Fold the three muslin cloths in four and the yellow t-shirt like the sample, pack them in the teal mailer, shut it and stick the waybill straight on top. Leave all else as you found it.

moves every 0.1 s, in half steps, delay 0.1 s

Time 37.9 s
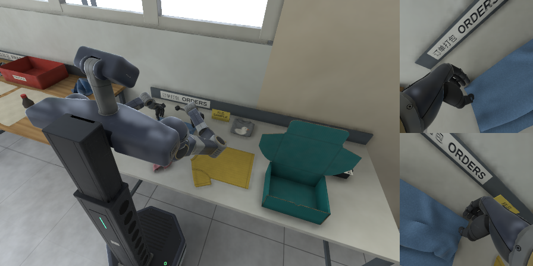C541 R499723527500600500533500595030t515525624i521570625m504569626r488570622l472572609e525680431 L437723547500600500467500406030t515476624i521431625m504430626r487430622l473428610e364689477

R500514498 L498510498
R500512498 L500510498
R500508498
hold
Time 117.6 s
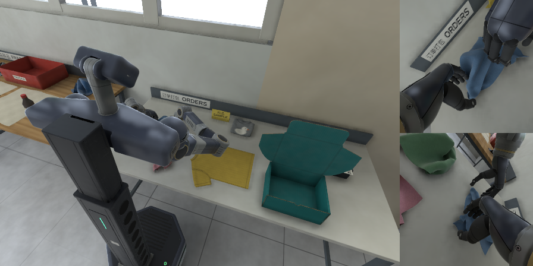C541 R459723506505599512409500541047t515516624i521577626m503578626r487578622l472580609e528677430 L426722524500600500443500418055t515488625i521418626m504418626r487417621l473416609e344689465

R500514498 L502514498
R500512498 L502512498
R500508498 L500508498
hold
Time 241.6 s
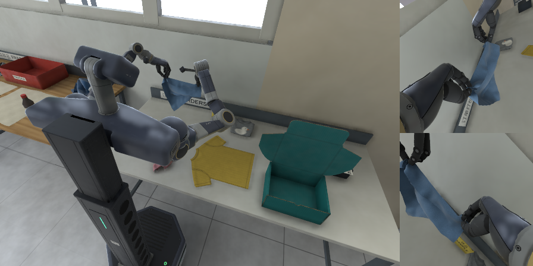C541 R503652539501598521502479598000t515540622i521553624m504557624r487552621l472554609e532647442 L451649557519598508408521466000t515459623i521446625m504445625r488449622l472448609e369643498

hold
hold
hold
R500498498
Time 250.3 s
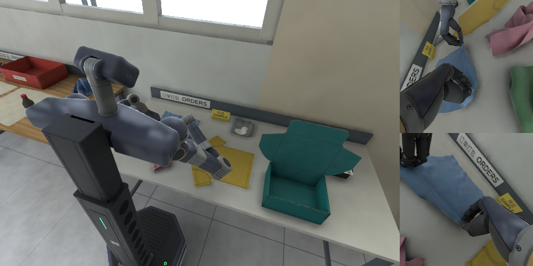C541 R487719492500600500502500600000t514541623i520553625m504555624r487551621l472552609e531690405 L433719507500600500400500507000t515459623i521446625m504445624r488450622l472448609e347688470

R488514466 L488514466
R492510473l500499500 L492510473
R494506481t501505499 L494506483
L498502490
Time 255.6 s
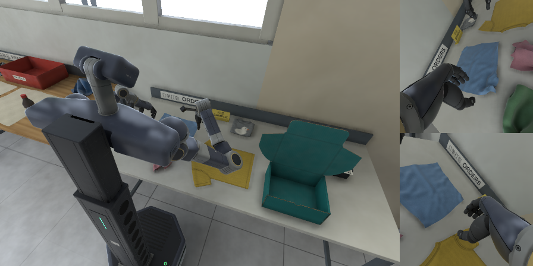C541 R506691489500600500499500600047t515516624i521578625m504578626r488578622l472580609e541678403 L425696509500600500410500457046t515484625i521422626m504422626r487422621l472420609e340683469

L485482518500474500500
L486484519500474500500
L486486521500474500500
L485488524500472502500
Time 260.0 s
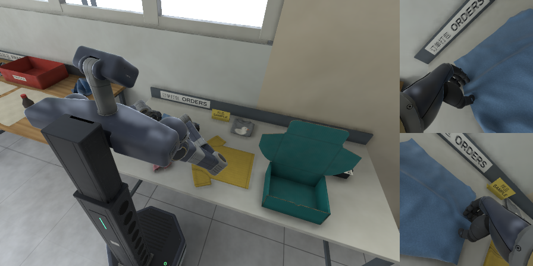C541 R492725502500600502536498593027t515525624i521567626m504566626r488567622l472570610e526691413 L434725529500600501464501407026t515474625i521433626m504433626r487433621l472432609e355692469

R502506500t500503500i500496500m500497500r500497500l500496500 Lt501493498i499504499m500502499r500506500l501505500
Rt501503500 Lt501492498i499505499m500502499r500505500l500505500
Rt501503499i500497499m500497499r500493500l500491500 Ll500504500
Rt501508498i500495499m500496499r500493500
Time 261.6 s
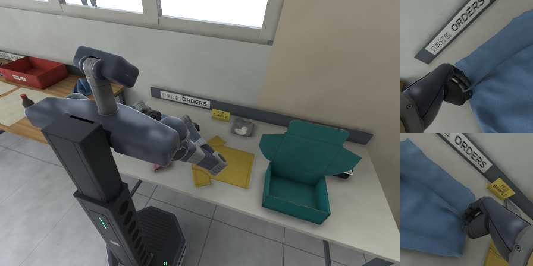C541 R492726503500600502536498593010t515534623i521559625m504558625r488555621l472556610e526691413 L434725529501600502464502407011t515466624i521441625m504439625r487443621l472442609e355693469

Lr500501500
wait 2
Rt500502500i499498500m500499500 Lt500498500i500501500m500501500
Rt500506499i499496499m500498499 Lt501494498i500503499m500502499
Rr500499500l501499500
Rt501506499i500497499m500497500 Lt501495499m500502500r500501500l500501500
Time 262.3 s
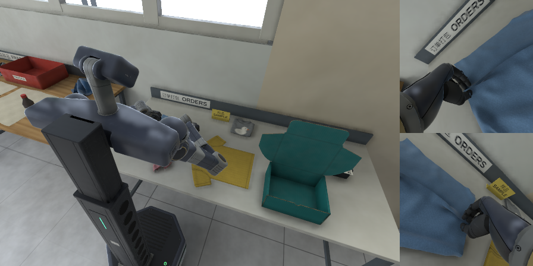C541 R492726503500600502536498593006t515536623i521557625m504557625r488554621l472556610e526691413 L434725529501600502464502407007t515463623i521442625m504440624r487444621l472442609e355693469

Ri500497499m500498500l500498500
Rt500504499m500498500r500499500 Li500502500
Ri500497499m500498499r500498500 Lt500497499
Ri500497499l500499500 Li500503500m500501500
Lr500501500l500501500
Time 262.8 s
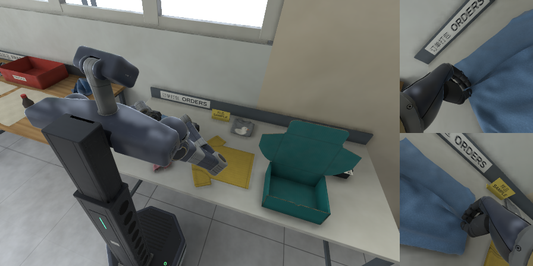C541 R492726503500600502536498593003t516538623i521556625m504556625r488552622l472554610e526691413 L434725529501600502464502407004t516461623i521443625m504442625r487445621l472443609e355693469

Rm500498500 Lt500497499
hold
Li500502499
hold
R499498496 L499498496
R499490496i500497499 L497490495m500501500
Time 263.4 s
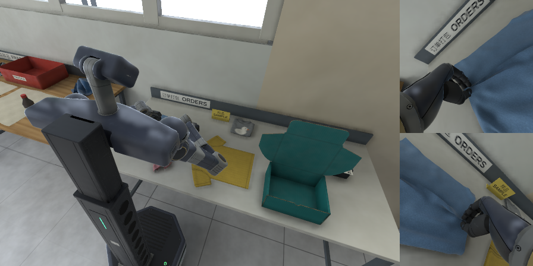C541 R492726503500600502536498593002t516539623i521556624m504555625r488551621l472554610e526691413 L434725529501600502464502407002t515461622i521444624m504442625r487446621l472444609e355693469

R499478496498498500500t500503499 L497476495500498500500
R499464494 L494462493498496500500
R500452492498496500500l500499500e516478515 L494454489498496500500
R500446490m500498499e518474517 L495446485498496500500
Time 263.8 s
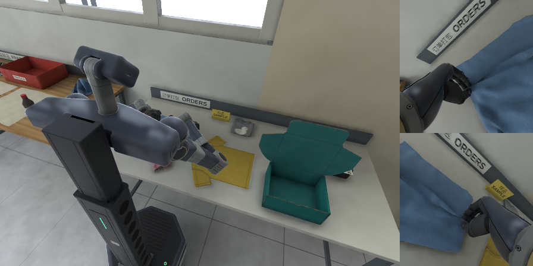C541 R492720502500600501535499594000t516539623i521555624m504555625r488551621l472554610e528688415 L433719528500600501465501406001t515460622i521444624m504443625r487446621l472444609e355691471

R500442490500498500500 L494442483
R498442490500498500500 L492442483t500498500e497476523
R495442489 L492444483e497474523
R495442487 L492444481r500501500
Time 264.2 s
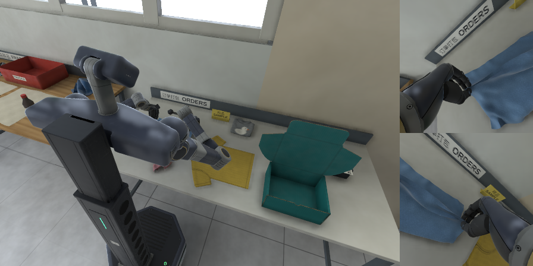C541 R492708500500600501533499594000t516539623i521555624m504555625r488551621l472553610e531684418 L431707524500600500467500406001t515460622i521444624m504443625r487446621l472444609e354686475

R495442485 L493444479t500497500i500503500m500501500l501501500
R497444484 L493444479
R497444484e509470523 L491444479r500501500
R495444485e509468525 L491444477t501496499i499504499m500502500r500502500l500502500
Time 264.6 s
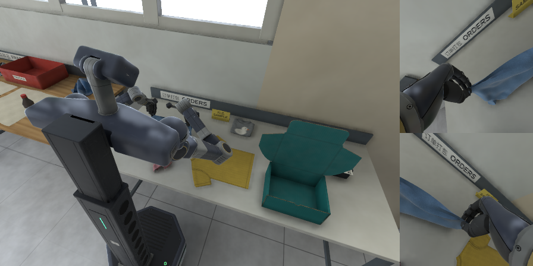C541 R491697497500600501533499594000t516539623i521555624m504555625r488551621l472553610e532680421 L430696521500600500467500406000t515459623i521445625m504444625r487447621l473445609e354683478

R495446485e505472523 L493446477l500502500
R494452483e502476520 L493452479r500502500l500502500
R495462485e501480516 L494462483t501495499i500505499m500501500
R498472490 L495474487l500501500
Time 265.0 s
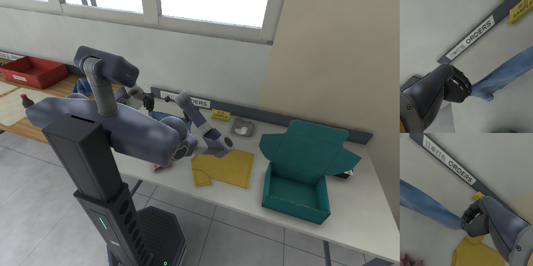C541 R490684494500600501533499594000t516539623i521555624m504555625r488551621l472553610e534673427 L428684516500600500467500406000t515459623i521445625m504446625r487449621l473447609e355677483

R499484494 L496484491t501495498r500501500
R499494496 Lt501494498i500506498m500502500r500502500l500502500
L500498498
R500498498
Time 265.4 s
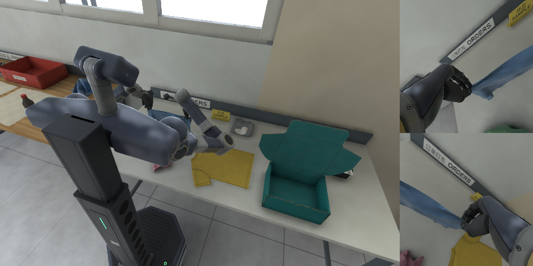C541 R489681493500600500533500594000t516539623i521555624m504555625r488551621l472553610e534672428 L428681514500600500467500406000t515459623i521445626m504446625r487451621l472449609e356676484

hold
R500498498 L500498498
R500458498e510460518 L500458498e499458525
R500404498e528396533 L500404500e488392550
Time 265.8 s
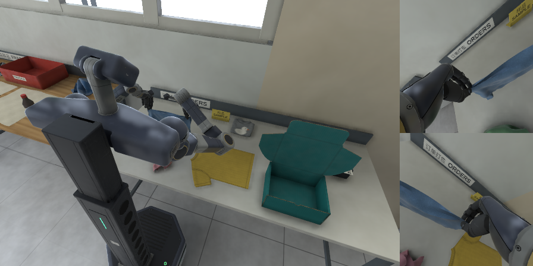C541 R489680493500600500533500594000t516539623i521555624m504555625r488551621l472553610e535669429 L428680514500600499467499406000t515459623i522445626m504447625r487452621l473449609e355673486

R500450498e538402504 L500450498i499506498e468402530
R499554496e528482469 L499552496e458486487
R499542496e510508481 L497540497e481510488
R500446498e506448511 L500446498500500500500e500446516
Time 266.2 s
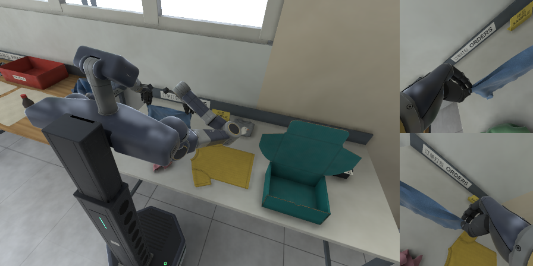C541 R489676493501600500533499594000t516539623i521555624m504555625r488551621l472553610e540658428 L428676515500600500467500406000t515459623i521445626m504447625r487452621l473449609e350662489

R500458498e511448504 L500460500e493446514
R499556496e508516480 L499556496e478518484
R500582498 L499582496
R500538498 L500538498
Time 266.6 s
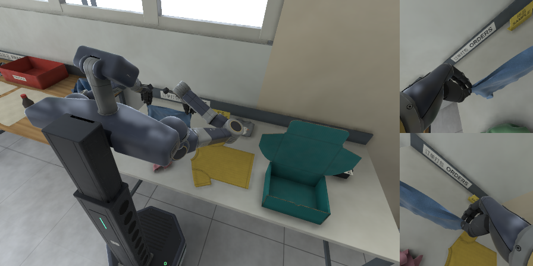C541 R489676493500600500533500594000t516539623i521555624m504555625r488551621l472553610e542654427 L428676515500600500467500406000t515459623i521445626m504447625r487452621l473449609e348658489

R500506498 L500506498
R499500496
hold
hold
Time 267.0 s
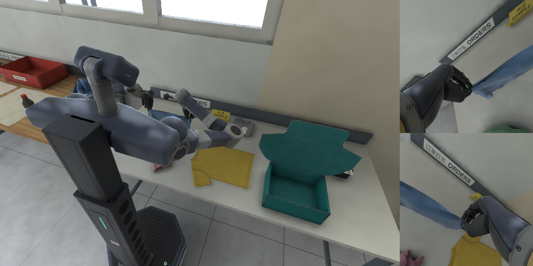C541 R489681493500600500533500594000t516539623i521555624m504555625r488551621l472553610e542657426 L428681514500600500467500406000t515459623i521445626m504447625r487452621l473449609e347661487

hold
hold
hold
hold
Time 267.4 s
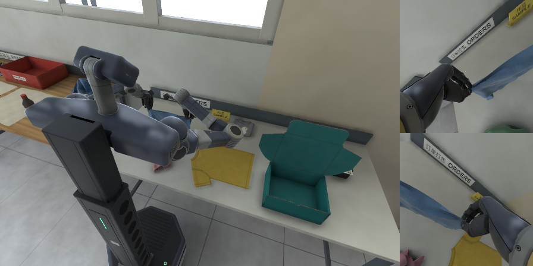C541 R489681493500600500533500594000t516539623i521555624m504555625r488551621l472553610e542657426 L428681515500600500467500406000t515459623i521445626m504447625r487452621l473449609e347661487

hold
hold
hold
hold
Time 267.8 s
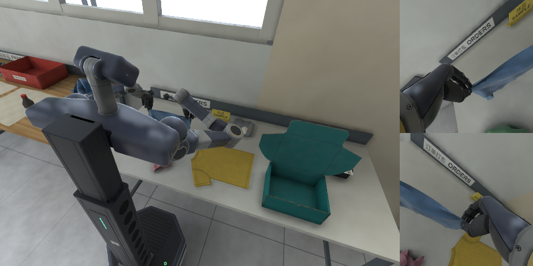C541 R489681493500600500533500594000t516539623i521555624m504555625r488551621l472553610e542657426 L428681515500600500467500406000t515459623i521445626m504447625r487452621l473449609e347661487

R500506498 L500506498
R500514498 L500514498
R498522500 L502522498
R496528501 L502528498
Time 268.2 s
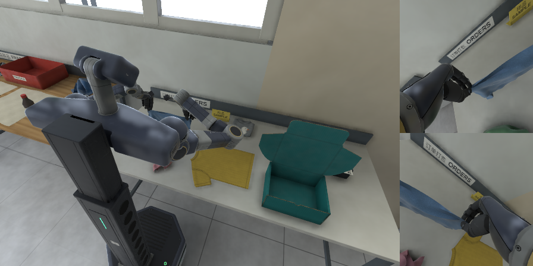C541 R489684493500600500533500594000t516539623i521555624m504555625r488551621l472553610e542659425 L428684515500600500467500406000t515459623i521445626m504447625r487452621l473449609e346663487

R498534500 L502534500
R498538500 L504538499
R498538502498500500500e500514492 L502538502498500500500
R501538504496500501500 L503536503
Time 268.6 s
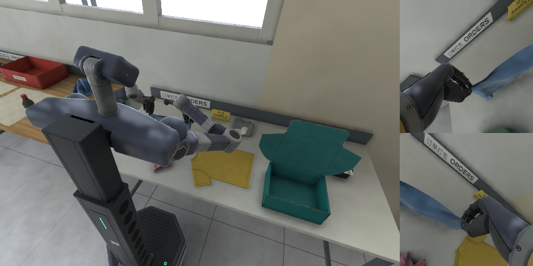C541 R489691494500600500533500594000t516539623i521555624m504554625r488551621l472553610e541662424 L429691515500600499467499406000t515459623i521445626m504447625r487452621l473449609e346667485

R504536509495500503500 L504536509494500501500e503508497
R506534517493500504500 L505536515491500504500
R507532523490500502500 L507532523491500504500
R508532527491500504500 L510532526490500502500
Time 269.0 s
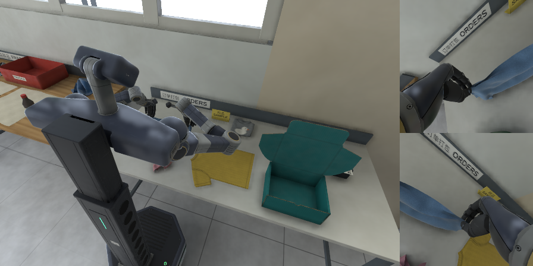C541 R490699497498600495533506594000t516539623i521555624m504554625r488551621l472553610e540665423 L430699518497600494467494406000t515459623i521445626m504447625r487452621l473449609e347669484

R510530526491500504500 L510530526490500502500
R510528528491500504500 L510528526491500504500
R510528528491500504500 L510528526491500504500
R510528528490500502500 L508528529490500502500
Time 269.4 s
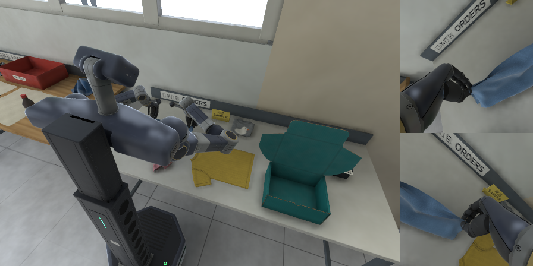C541 R492706503495599487533514593000t516539623i521555624m504554625r488551621l472553610e538666426 L432706524495599486467485407000t515459623i521446626m504447625r487452621l473449609e351670486

R510526526490500502500e489492523 L508526529490500502500
R510524528491500504500 L510526528491500504500
R511524530491500504500 L511524530493498504500e528490514
R511524532491500504500 L511522530492500502500e528488514
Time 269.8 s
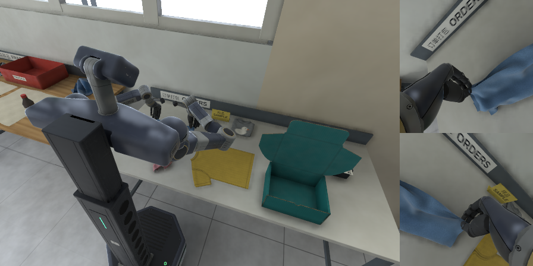C541 R494713509492597479532523592000t516539623i521555624m504554625r488551621l472553610e535666430 L434713530492597478468477408000t515459623i521446626m504447625r487452621l473449609e356670488

R511522532492500502500 L509522533490500502500
R511522532490500502500 L511522532491500504500
R511520532489500505500 L511522532489500505500
R511520532487500505500 L512522534487500505500
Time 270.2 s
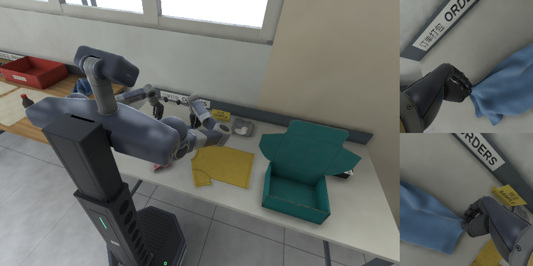C541 R497718517490595471531531590000t516539623i521555624m504554625r488551621l472553610e531665436 L437718538489595471468469410000t515459623i521446626m504447625r487452621l473449609e363668491

R511518530487500505500 L511518530487500505500
R510514526487500505500 L509514525487500505500
R506510519491500504500 L506510519490500502500
R505506511494500501500 L503506514494500501500
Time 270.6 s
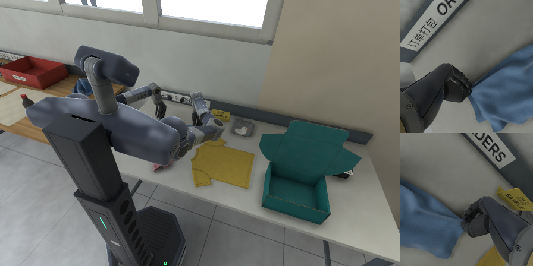C541 R499722523486591461530542586000t516539623i521555624m504554625r488551621l472553610e524663444 L439722544486591460470458415000t515459623i521446626m504447625r487452621l473449609e374665494

hold
R500498500
hold
hold
